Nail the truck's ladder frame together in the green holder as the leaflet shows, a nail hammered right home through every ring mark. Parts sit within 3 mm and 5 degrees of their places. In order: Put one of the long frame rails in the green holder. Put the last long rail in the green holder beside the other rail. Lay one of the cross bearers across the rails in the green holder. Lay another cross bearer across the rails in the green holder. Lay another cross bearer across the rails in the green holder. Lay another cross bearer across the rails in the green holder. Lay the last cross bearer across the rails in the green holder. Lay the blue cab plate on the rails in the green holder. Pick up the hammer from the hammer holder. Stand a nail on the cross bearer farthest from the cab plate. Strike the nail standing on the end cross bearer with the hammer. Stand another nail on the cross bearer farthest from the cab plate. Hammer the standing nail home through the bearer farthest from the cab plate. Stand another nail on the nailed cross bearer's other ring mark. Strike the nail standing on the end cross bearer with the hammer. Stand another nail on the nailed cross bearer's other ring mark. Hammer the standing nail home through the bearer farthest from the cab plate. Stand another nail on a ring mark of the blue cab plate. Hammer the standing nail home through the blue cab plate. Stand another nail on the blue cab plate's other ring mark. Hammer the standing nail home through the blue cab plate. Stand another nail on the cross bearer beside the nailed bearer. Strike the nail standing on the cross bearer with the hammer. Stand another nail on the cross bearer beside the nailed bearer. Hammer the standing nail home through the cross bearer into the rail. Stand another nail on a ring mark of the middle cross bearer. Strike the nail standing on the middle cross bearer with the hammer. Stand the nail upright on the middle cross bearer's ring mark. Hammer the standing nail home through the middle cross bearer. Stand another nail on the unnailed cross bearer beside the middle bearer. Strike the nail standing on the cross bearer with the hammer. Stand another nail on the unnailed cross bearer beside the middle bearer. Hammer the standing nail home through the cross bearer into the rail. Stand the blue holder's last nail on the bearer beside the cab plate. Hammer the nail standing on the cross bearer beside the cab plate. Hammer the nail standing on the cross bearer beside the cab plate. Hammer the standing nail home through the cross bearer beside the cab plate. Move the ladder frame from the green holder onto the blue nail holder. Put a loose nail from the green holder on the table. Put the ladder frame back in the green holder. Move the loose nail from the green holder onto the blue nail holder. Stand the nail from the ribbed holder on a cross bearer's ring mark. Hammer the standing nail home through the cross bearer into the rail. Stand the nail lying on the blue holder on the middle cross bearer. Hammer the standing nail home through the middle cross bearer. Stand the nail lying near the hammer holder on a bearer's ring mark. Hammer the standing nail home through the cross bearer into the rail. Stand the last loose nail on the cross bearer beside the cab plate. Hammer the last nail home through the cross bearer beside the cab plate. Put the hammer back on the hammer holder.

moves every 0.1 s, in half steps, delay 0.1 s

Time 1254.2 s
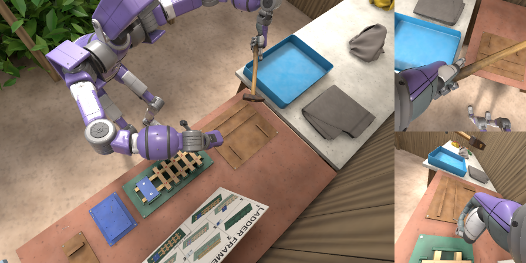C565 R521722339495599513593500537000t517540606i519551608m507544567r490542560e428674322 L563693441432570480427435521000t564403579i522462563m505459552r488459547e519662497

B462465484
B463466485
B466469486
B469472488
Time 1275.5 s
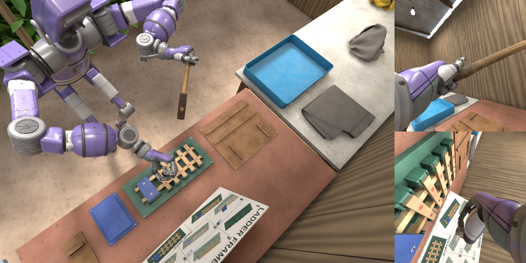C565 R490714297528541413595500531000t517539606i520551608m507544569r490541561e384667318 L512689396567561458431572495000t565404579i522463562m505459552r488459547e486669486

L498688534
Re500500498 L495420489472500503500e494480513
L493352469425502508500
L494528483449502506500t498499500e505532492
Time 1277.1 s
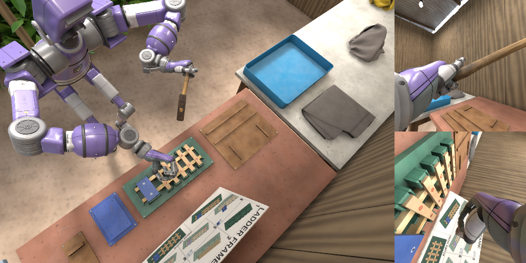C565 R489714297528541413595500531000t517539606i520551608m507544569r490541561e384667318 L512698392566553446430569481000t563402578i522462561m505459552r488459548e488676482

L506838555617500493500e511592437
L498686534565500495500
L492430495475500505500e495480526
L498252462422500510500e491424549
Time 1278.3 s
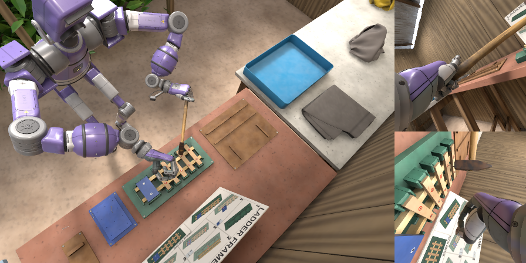C565 R490714297528541413595500531000t517539606i520551608m507544569r490541561e384667318 L512732398567566466431572504000t562399574i522462562m505459553r488460548e489686478

L498172443396500509500e491408525
L493308469t498500500e495450508
L498576516526500497500t500501501e502520504
L507776547597500493500e506572479
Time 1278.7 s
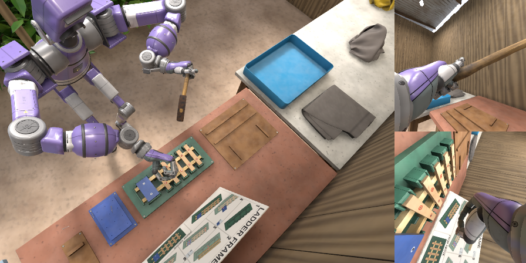C565 R489714297528541413595500531000t517539606i520551608m507544569r490541561e384667318 L512699392566552445429568480000t562402577i522463561m505459552r488459548e488676482

L506842559622500491500e511592437
L498682534565502495500e505554458
L494432495477500504500t505506506e495480524
L497326475451500507500e493444544
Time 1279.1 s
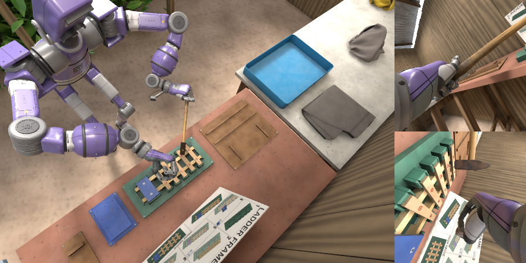C565 R490714297528541413595500531000t517539606i520551608m507544569r490541561e384667318 L512732399567566466431572504000t561399574i522462562m505459552r488460548e489686478

L496378481472500503500
L496462496492500501500t500501502
L502496500t501502502
L502496500498500498500
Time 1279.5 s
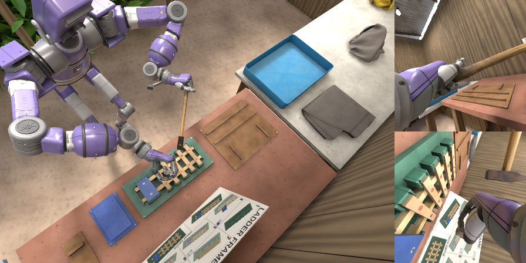C565 R490714297528541413595500531000t517539606i520551608m507544569r490541561e384667318 L512716396566562458430571495000t564403579i522463562m505459552r488459547e488681481

hold
hold
L499360474447500504500e497464508
L497268457415502507500e495440506
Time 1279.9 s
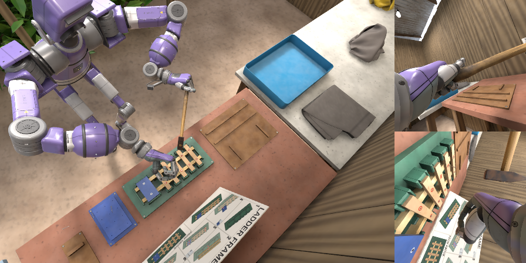C565 R490714297528541413595500531000t517539606i520551608m507544569r490541561e384667318 L513706393567557451430571487000t564404580i521464562m505459552r488459548e488678481

L493432491474502501500t498499500e497486508
L502696536567500497500t501502502e503552494
L510824553611500494500e509586459
L503788549599500493500e509584433
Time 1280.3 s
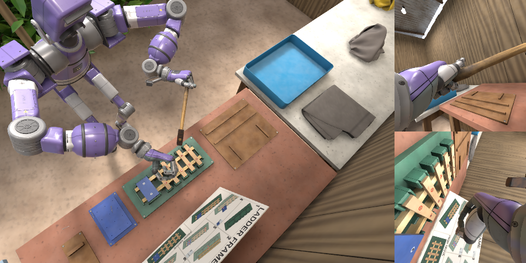C565 R490714297528541413595500531000t517539606i520551608m507544569r490541561e384667318 L513728398567566467431573506000t564403579i522463561m505459552r488459548e489683478

L495552511516500500500e501516488
L496330479447500508500e493446549
L499204454411498508500e491416543
L494204449405500506500t499501502e494420513
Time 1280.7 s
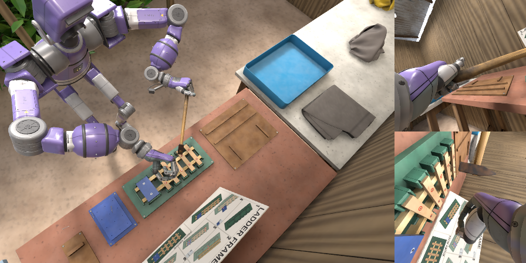C565 R490714297528541413595500531000t517539606i520551608m507544569r490541561e384667318 L512706393566555449430570485000t563403579i522463561m505459552r488459548e488678482

L495440493484500502500t499500501e498484504
L502692534569500495500t501501501e503550492
L508826555614500492500e510582461
L503790551604502491500e509582435
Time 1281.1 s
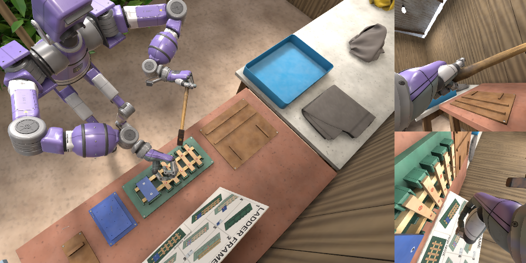C565 R490714297528541413595500531000t517539606i520551608m507544569r490541561e384667318 L513728398567566467431572506000t564403578i522463561m505459552r488459548e489684478

L497552512518500498500e501518490
L496332479447498508500e493448546
L499202450409500508500e491412543
L494200449403500505500t500502503e494418515
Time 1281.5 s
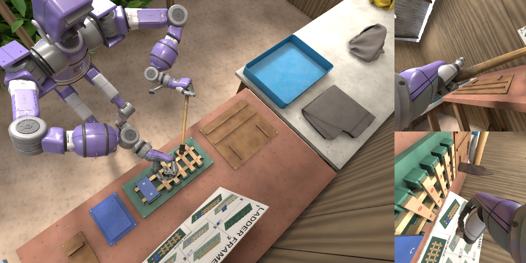C565 R490714297528541413595500531000t517539606i520551608m507544569r490541561e384667318 L513706393566555450430570486000t563403578i522463561m505459552r488459548e488678482

L494440495482500502500e497482506
Ri500499499 L502692534569500495500t502502501e504548496
L508826555615500493500e510586463
L503784549602502491500e509582435
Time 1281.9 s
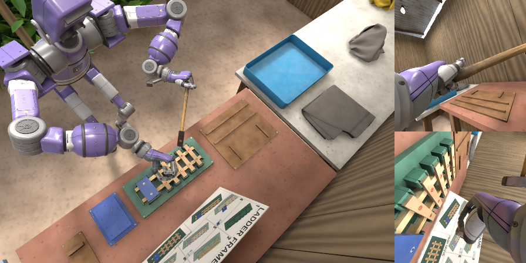C565 R490714297528541413595500531000t517539606i519551608m507544569r490541561e384667318 L513728398567566468431573506000t564404578i522463561m505459552r488459548e489684478

L495554511518502498500e501516490
L496326477445498508500e493450547
L501202454406498510500e491412547
L493202451401500507500t498501502e494420519
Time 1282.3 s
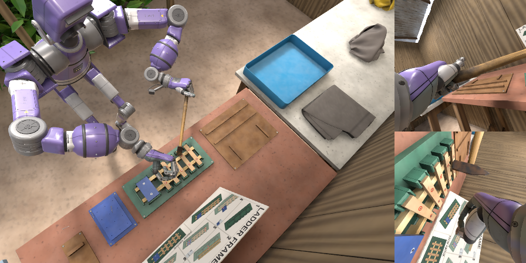C565 R490714297528541413595500531000t517539606i519551608m507544569r490541561e384667318 L513707393566556451430571487000t564403578i522463561m505459552r488459548e488679482

L493434493478500502500t498500501e498482504
L502696534569500493500t501501502e503552488
L510824553614500492500e510586461
L504784551599500493500e507586434
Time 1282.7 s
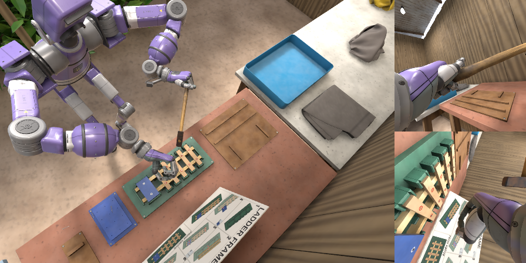C565 R490714297528541413595500531000t517539606i519551608m507544569r490541561e384667318 L513728397567566467432573506000t565404579i522463561m505459552r488459548e489684478

L494560513520500498500e501520488
Ri500498499 L494328477447500508500e493446547
L497202449409500508500e493412547
L493208451405502506500t500502502e494418519
